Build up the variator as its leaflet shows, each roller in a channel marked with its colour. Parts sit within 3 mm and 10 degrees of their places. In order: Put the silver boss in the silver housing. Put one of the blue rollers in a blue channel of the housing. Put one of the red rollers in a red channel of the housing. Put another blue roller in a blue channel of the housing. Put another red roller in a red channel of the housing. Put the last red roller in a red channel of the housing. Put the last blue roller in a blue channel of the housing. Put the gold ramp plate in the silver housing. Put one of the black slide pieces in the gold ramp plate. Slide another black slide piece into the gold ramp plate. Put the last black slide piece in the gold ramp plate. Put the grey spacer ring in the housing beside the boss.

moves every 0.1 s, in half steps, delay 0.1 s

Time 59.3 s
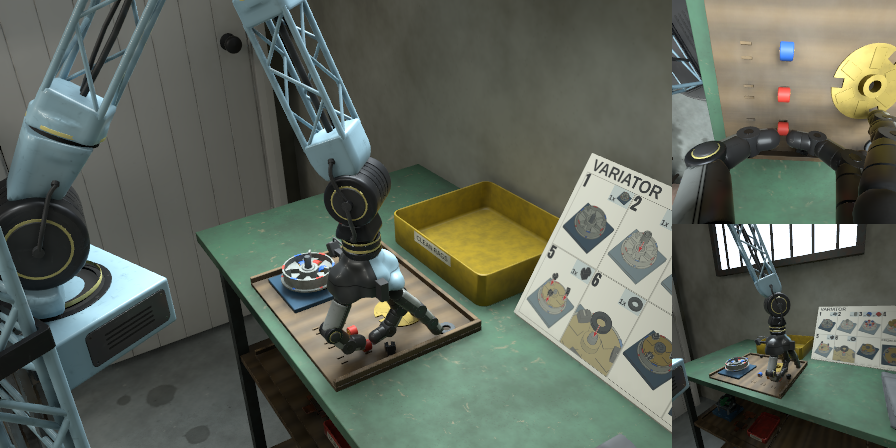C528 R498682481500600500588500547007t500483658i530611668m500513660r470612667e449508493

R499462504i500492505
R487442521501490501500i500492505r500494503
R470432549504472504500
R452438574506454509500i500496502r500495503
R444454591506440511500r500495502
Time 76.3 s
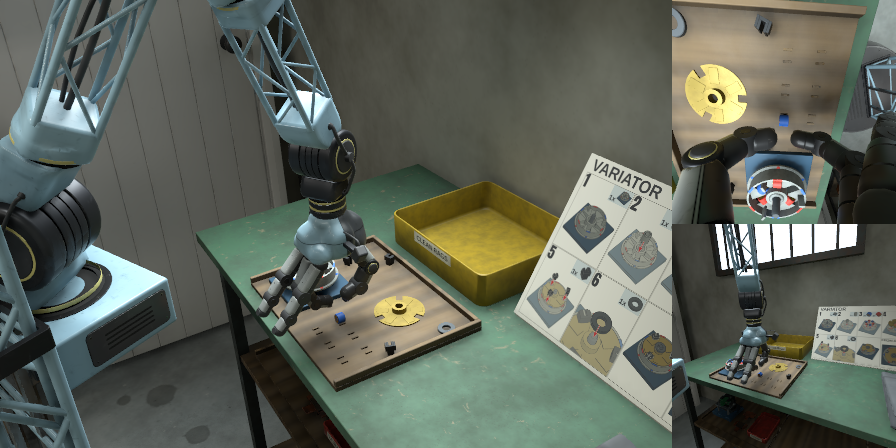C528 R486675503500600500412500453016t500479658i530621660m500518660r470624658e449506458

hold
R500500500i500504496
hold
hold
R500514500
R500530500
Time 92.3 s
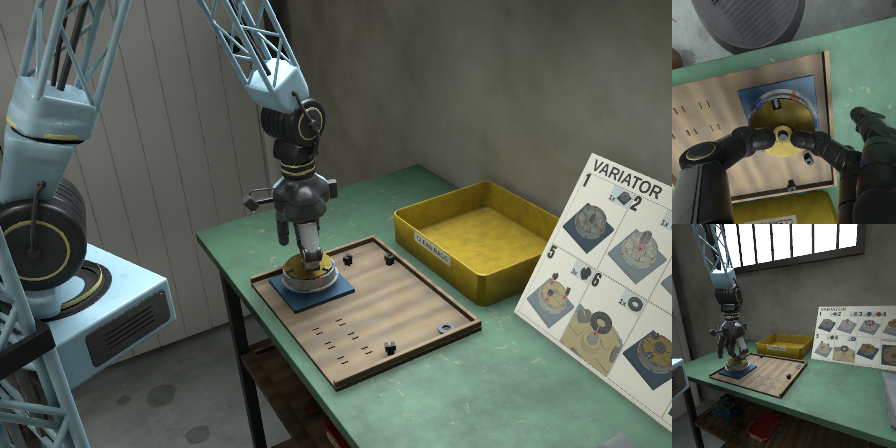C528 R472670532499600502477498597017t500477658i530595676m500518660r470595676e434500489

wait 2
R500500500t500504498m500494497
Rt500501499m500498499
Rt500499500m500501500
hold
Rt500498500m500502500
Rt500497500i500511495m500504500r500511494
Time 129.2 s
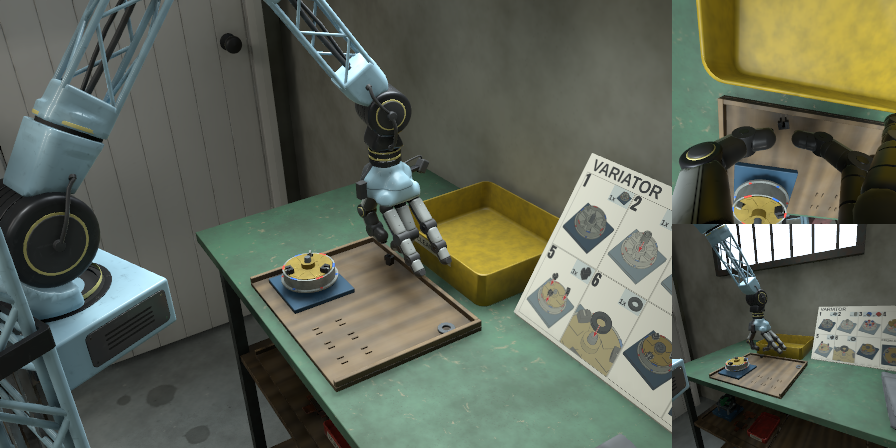C528 R511675548500600500558500418019t500478658i530625656m500520660r470624658e442516523

R497518497500504500500
R499534496500506500500
R500536497
R500526500
R497514500
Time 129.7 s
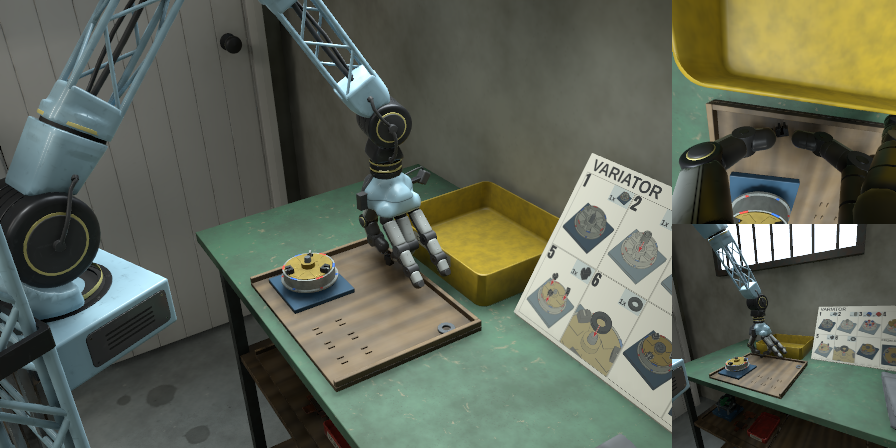C528 R511681547500600500556500417019t500478658i530625656m500520660r470624658e444519524

hold
hold
Rt500502500m500498500
R500500500500502500500t500505500m500495500
Rt500505500
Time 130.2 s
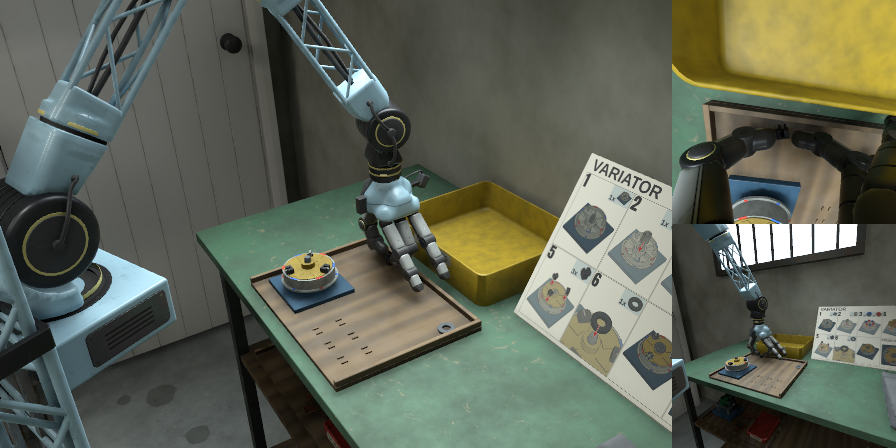C528 R510682547500600500556500417017t500479658i530625656m500519660r470624658e445519525

Rt500505500m500495500
Rt500500499i500499501m500498499
Rt500501498i500495504m500495497r500498501
Ri500493506r500495504
Rt500503499i500493506m500495498r500494505
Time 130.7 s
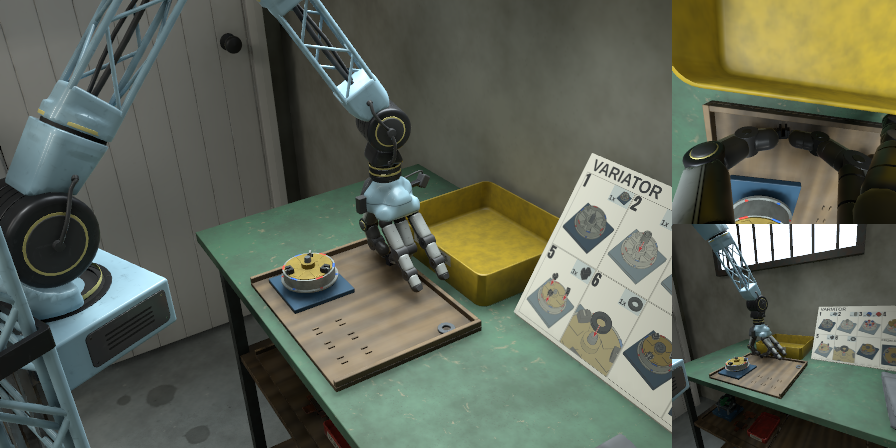C528 R510682547500600500555500416012t500481658i530624658m500516660r470623659e445519525

Ri500492506r500497502
Ri500492506r500499501
Ri500492506
R500498500i500492505
R500478500500498500500
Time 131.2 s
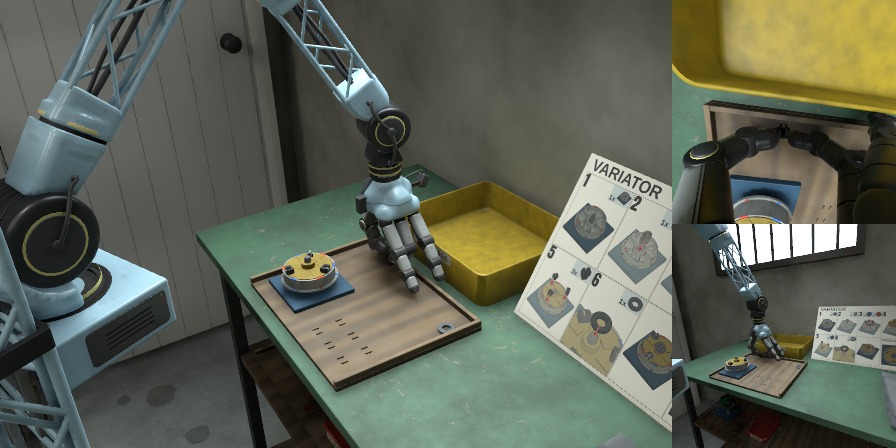C528 R510682547500600500555500416010t500482658i530611668m500515660r470614666e445519525

R493456498501494499500
R463438494501472499500t500504498i500497502m500494498r500498501
R435436488503448497500i500494503m500494497r500496502
R418450485506434497500t500505498i500492504m500493497r500496503
R414468483504428499500i500493504r500492505
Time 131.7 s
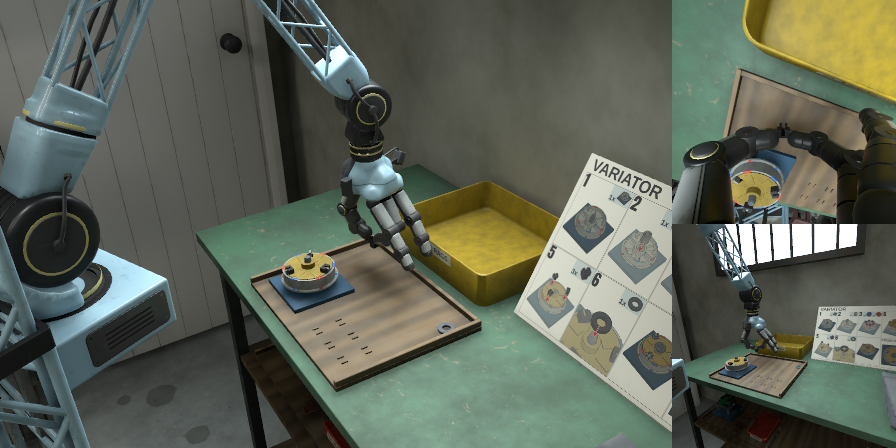C528 R501669546502600502575500434010t500482658i530602672m500514660r470611668e436510517

R413482482504428499500i500495503r500492505
R411490483504432499500i500496502r500496502
R420496483504444501500r500496502
R429502488503458503500r500496502
R449506491501476501500i500499500r500495503
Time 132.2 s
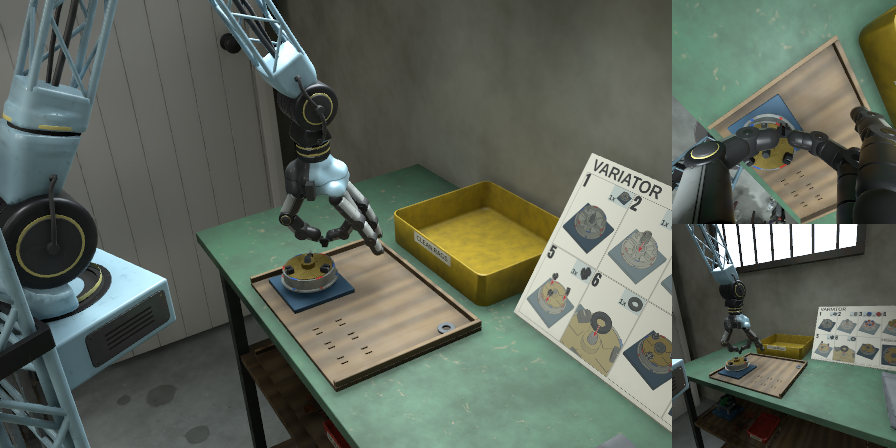C528 R478665541501600507599499488009t500482658i530595676m500515660r470603672e426500502

R468508493501490501500
R486506497r500497501
hold
hold
Rr500497501
hold
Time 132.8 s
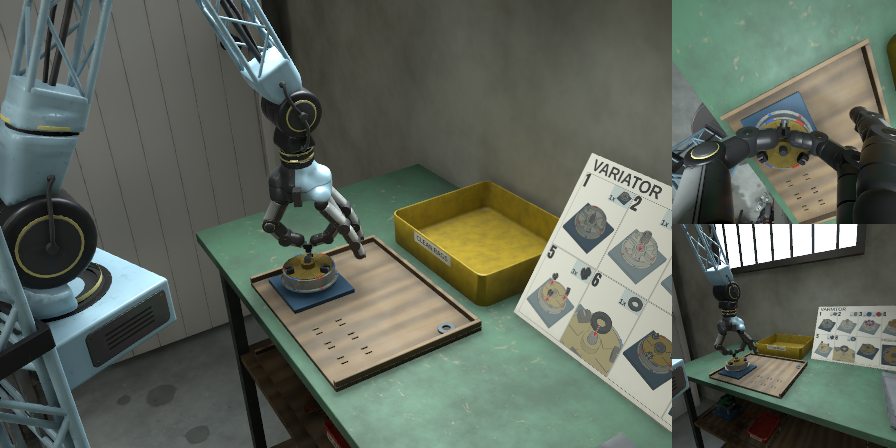C528 R472667540500600508600500496009t500482658i530594676m500515660r470598675e424498499

hold
R501500501
R503502500500498500500
R503504500
R503506500
R501506501
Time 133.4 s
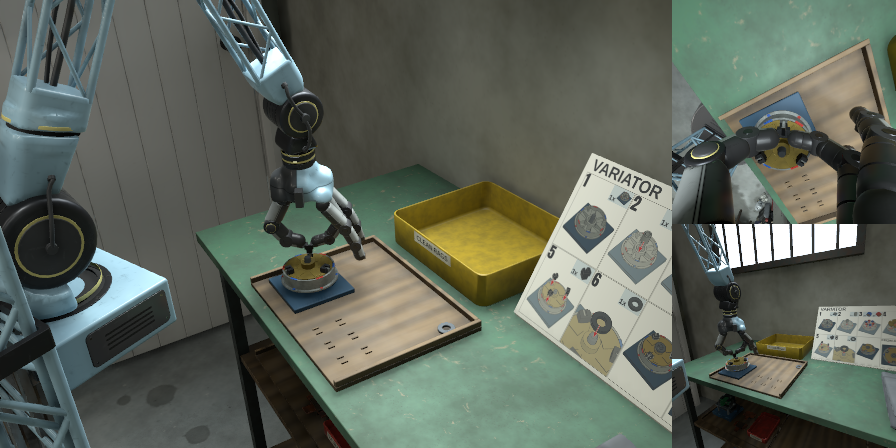C528 R473667540500600508600500497009t500482658i530594676m500515660r470595676e425499500

R503506503
R503506503
R501506501
R500504500
R497502500
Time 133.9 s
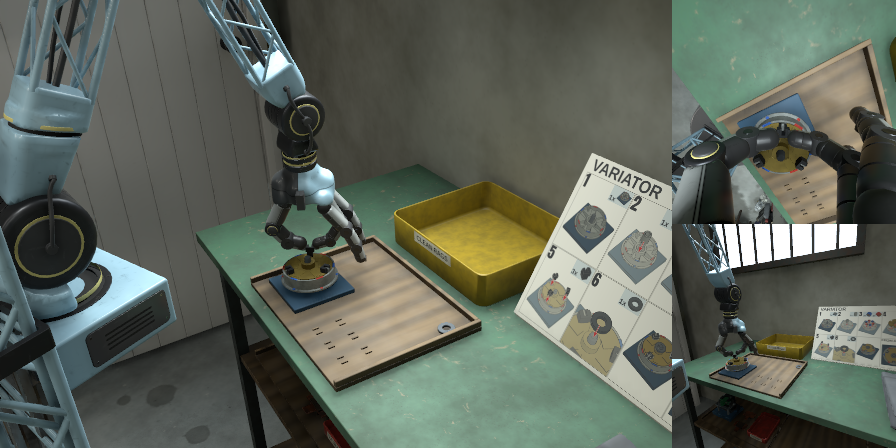C528 R473669541500600508600500497009t500482658i530594676m500515660r470595676e427499501

R496502501
R497502500
R500504500
R500506500
R500506500
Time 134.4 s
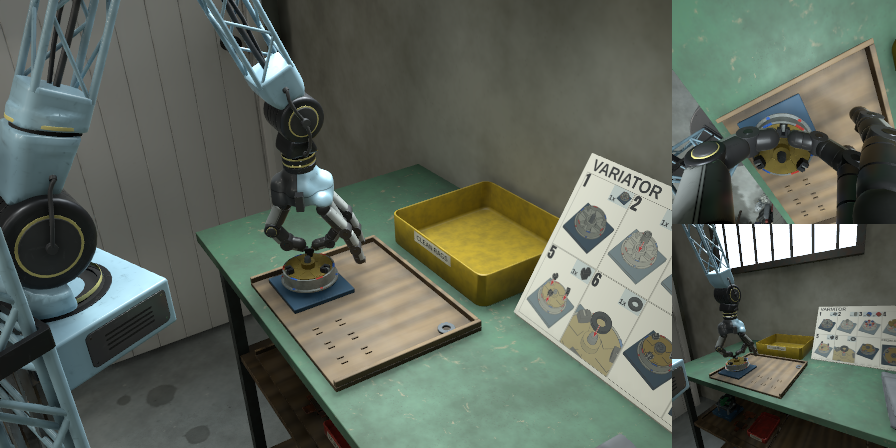C528 R473670541500600508600500497009t500482658i530594676m500515660r470595676e427500501

R500508500
hold
hold
R500500500
hold
hold
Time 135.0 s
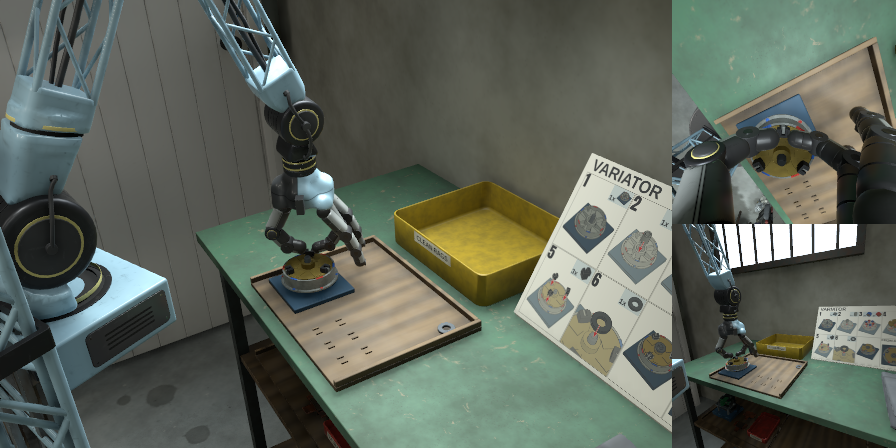C528 R473671541500600508600500497009t500482658i530594676m500515660r470595676e428500502

Rt500502498m500496498
Rt500501500m500499500
Rt500499500m500501500
hold
Rt500498500m500502500
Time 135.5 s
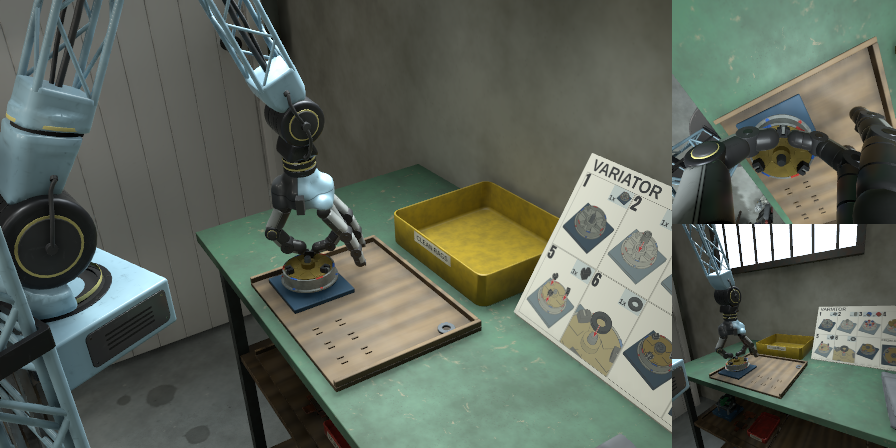C528 R473671541500600508600500497010t500482658i530594676m500515661r470595676e428500502

Rt500497500i500513493m500504500r500513493
Rt500498500i500520489m500503500r500520489
Ri500518490r500520488
Ri500514491r500515489
Ri500512491r500510492
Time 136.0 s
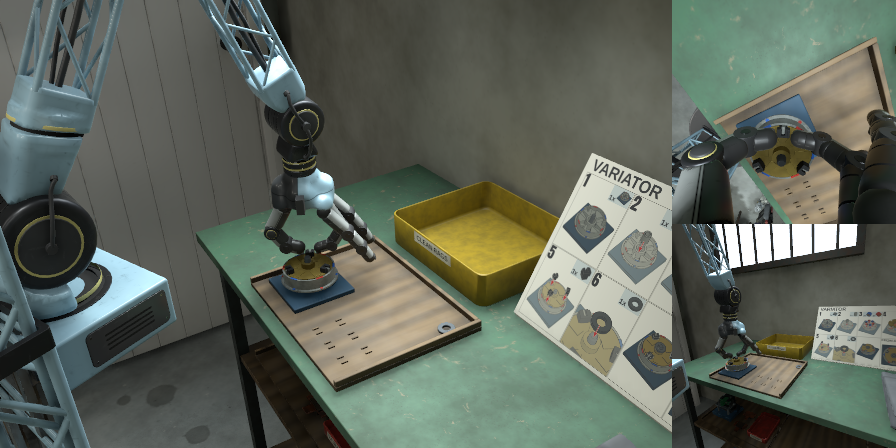C528 R473671541500600508600500497016t500479658i530613666m500518661r470615665e428500502

Rr500507494
Ri500506495r500505496
hold
hold
R501476499
R504448496e465476467
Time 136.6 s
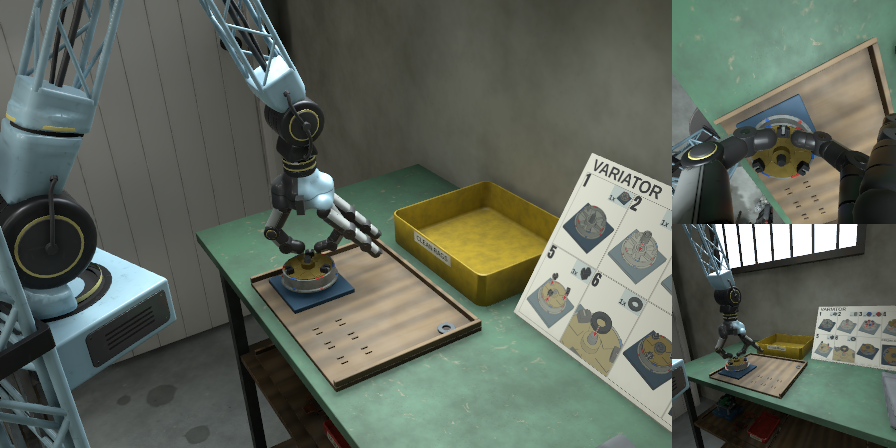C528 R473671541500600508600500497016t500479658i530625657m500518661r470625657e428500502

R514418486500498500500e448468450
R529402475497496500500t500499500m500501500e441468443
R547404460497496500500t500495500m500505500e450474446
R563418444497496500500t500492500m500508500
R577440430497494500500
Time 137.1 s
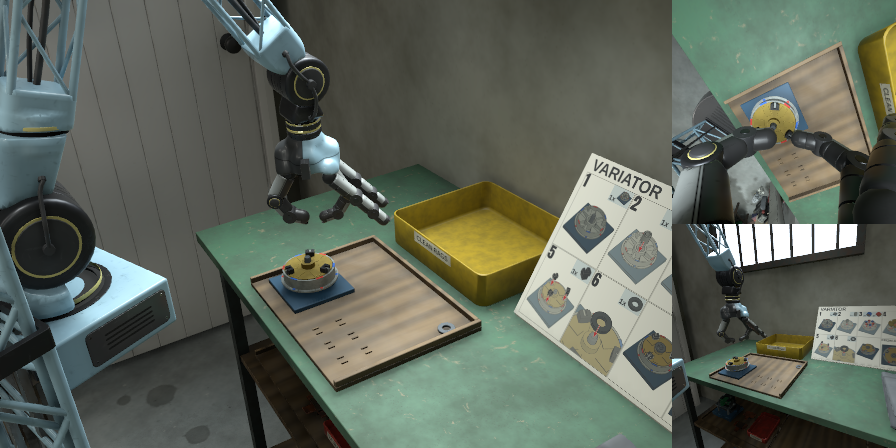C528 R478650535501600507600499499018t500478658i530625657m500520661r470625657e415493489

R584458423496492499500
R589480419496492499500
R590500418496492499500
R589520419497492497500
R584536423497492497500
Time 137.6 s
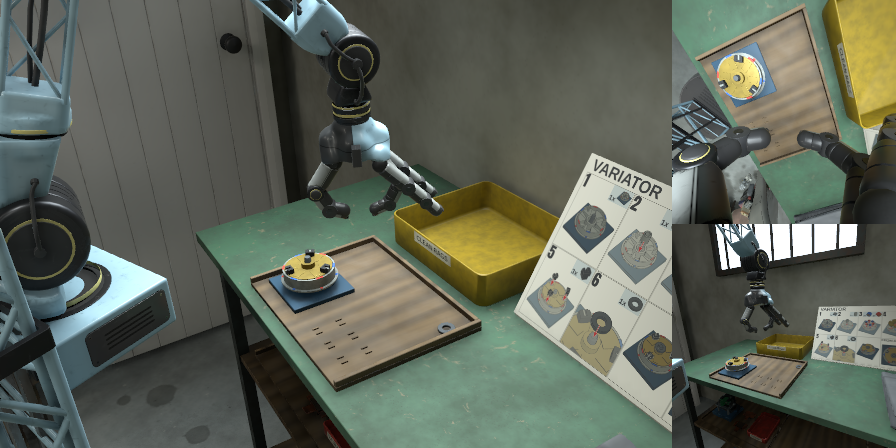C528 R498640517501600505600499505032t500472658i530625657m500526661r470625657e419493484

R576556429496492496500
R570574434496494496500
R559588446496494496500
R546598458
R530598474499496496500
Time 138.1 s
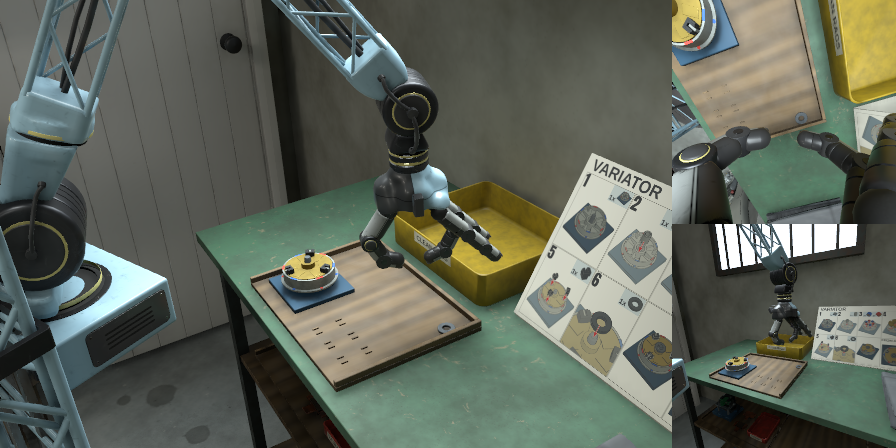C528 R520657496502600502599497513032t500471658i530625657m500527661r470625657e441502484

R516588485
R507566493
R501546499
R499524501499498499500
R499508501
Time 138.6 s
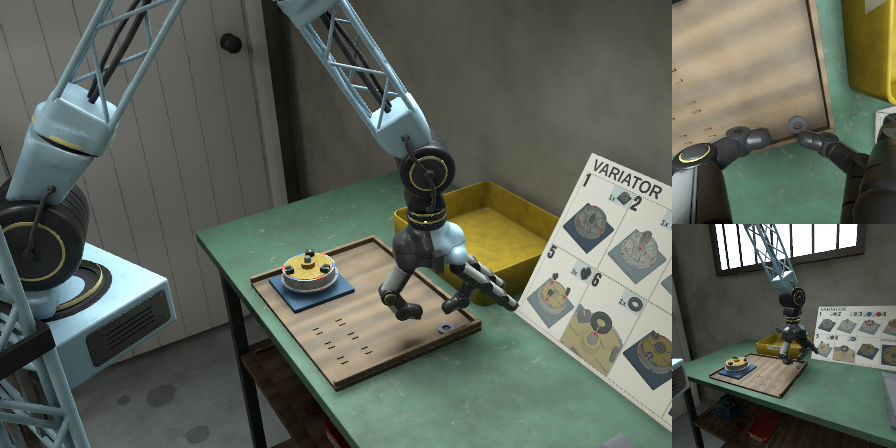C528 R525677492503600501599496515032t500471658i530625657m500527661r470625657e458513485

hold
hold
hold
R499506499500502500500
R500514497500504500500
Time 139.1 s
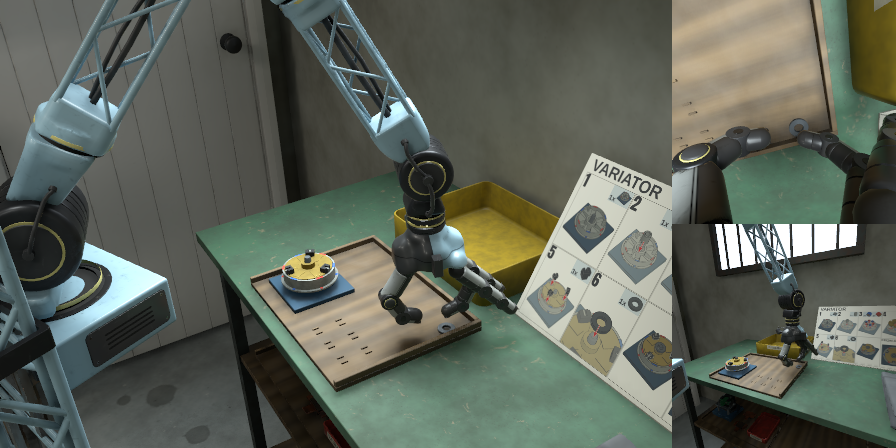C528 R525679492504600501599496516032t500471658i530625657m500527661r470625657e458513485

R500520497500504500500
R500522497500504500500
R499520499
R499516499
R500512500
